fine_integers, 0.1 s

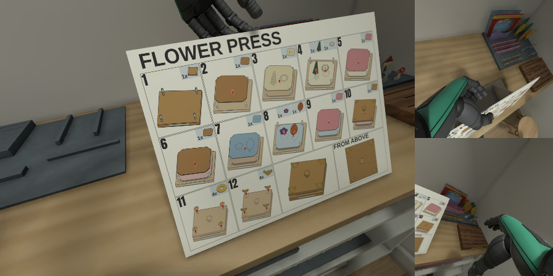R 449 -341 338, 43 0 -90, 90 0 43, 96, tips 15 -12 123, 21 106 124, 4 106 125, -13 107 122, -28 104 102. L 568 54 276, -18 -78 -59, -76 -27 59, 40, tips 15 -20 125, 21 -74 125, 4 -75 125, -12 -75 122, -28 -77 109. Base. Head 16 20. Camera 229 25 314, 76 25 -60, 26 -96 -8
44931,-34122,33801,19809,19729,4390,9600,1498,-1207,12305,2110,10566,12424,396,10633,12532,-1253,10669,12162,-2814,10436,10222,56796,5446,27573,19657,-10386,2939,3954,1505,-1976,12455,2147,-7408,12546,433,-7452,12513,-1225,-7516,12156,-2753,-7703,10935,0,0,0,2722,3452

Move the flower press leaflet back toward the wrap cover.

44921,-34109,33810,19809,19729,4391,9600,1492,-1200,12307,2112,10562,12425,393,10631,12533,-1256,10666,12164,-2816,10434,10224,56793,5444,27580,19657,-10386,2940,3974,1532,-1963,12443,2151,-7428,12549,386,-7449,12522,-1228,-7505,12156,-2746,-7689,10935,10,-20,-1,2648,3479
